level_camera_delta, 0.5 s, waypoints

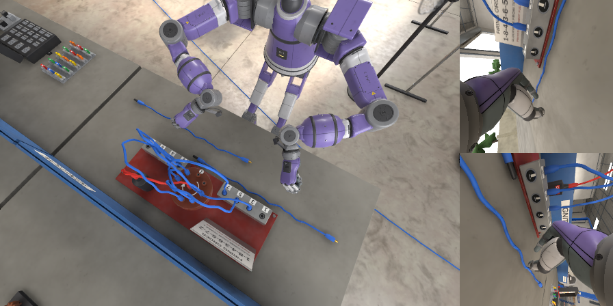R -245 821 503, -58 71 41, -58 0 -82, 13, tips 15 27 124, 15 66 125, 6 43 74, -10 41 66. L 256 821 196, 60 71 -37, 52 0 85, 13, tips 15 -28 124, 15 -67 125, 6 -44 74, -10 -40 66. Base. Camera 871, -1 92 39, 100 1 0

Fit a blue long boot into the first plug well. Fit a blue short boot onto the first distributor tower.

R500500499500500500501t499499500i500500500m500500500r500501499 L501501500500500500499t500500500i500500500m500499500r500499499 B523564499
